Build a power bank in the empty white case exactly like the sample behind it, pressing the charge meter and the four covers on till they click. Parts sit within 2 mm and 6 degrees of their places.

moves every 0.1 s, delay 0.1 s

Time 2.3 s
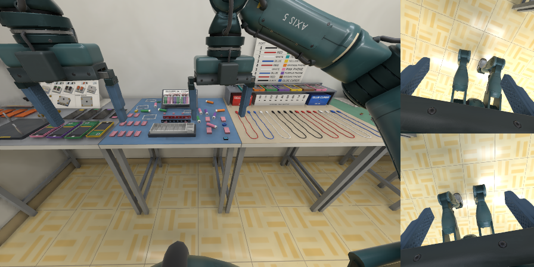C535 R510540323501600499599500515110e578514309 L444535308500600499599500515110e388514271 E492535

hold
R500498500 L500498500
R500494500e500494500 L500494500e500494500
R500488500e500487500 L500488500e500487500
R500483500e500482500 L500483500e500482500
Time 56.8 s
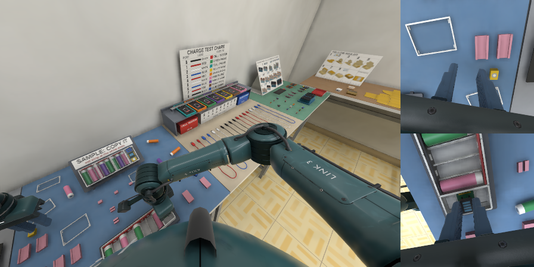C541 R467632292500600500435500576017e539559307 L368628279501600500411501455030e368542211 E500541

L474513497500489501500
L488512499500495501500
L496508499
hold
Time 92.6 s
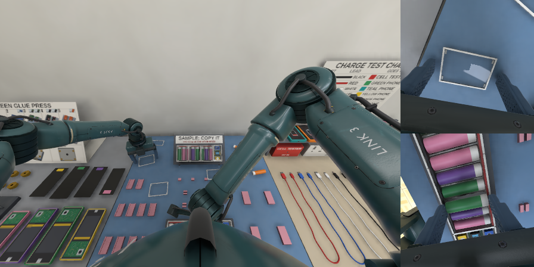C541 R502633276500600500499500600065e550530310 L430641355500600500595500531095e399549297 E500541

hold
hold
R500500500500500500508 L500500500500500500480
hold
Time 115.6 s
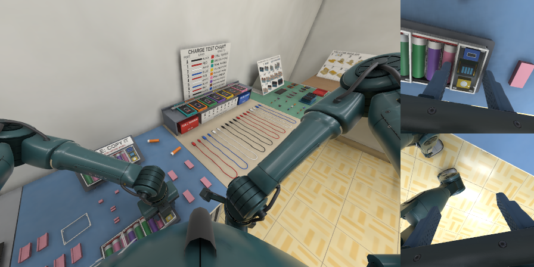C541 R521623278500600500521500598087e576524307 L468633291500600500576499565050e398549297 E500541

L478486497500499500540
L462487495500499500535
L448490492500498500500
L440494491500498500500
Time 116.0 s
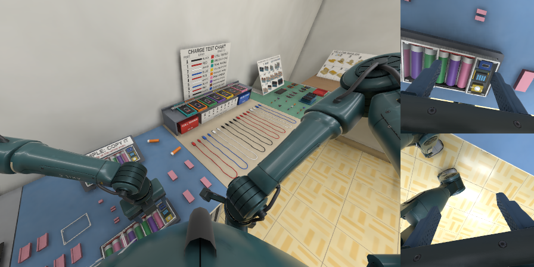C541 R521623278500600500521500598087e576524307 L456627290501600501575499566081e388545289 E500541

L438498491499498500500
L438500491499498501500
L437502490500498501500
L436504490500497501500
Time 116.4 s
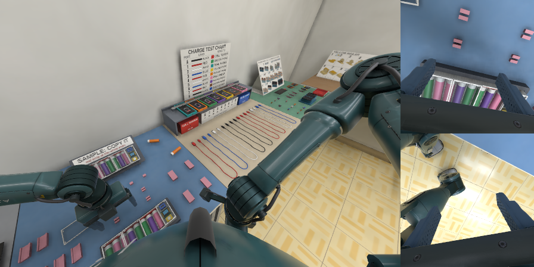C541 R521623278500600500521500598087e576524307 L429626286501600500573499568094e368542257 E500541

L436507491
L438510492499498501500
L444513492499498501500
L454515493500498501500
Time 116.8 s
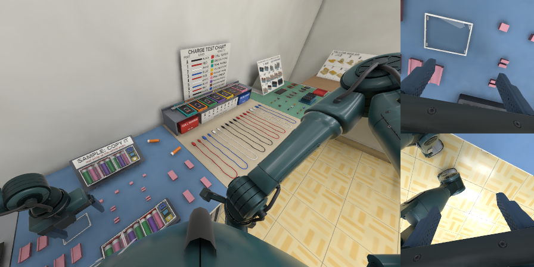C541 R521623278500600500521500598087e576524307 L401629282501600500571500571094e365544226 E500541

L471516496
L487514499
L496508500
hold
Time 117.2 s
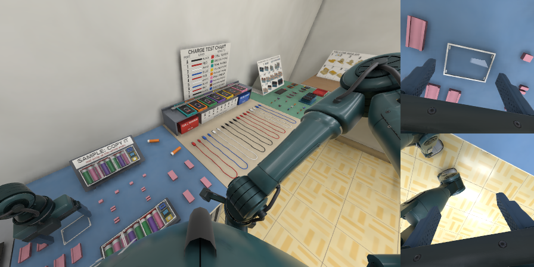C541 R522623278500600500521500598087e576524307 L391635280500600500570500572094e365543220 E500541

hold
hold
hold
L500505502500499500500
L500510503
